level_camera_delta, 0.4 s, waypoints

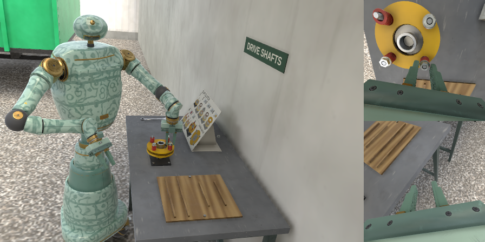R -265 779 1192, 58 71 -40, -57 0 -82, 33. L 10 758 1425, 0 100 1, 100 0 7, 25. Base. Camera 890, 4 40 91, 100 -10 0

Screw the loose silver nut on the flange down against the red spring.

R500499501 L500499501500432500500 B500500500
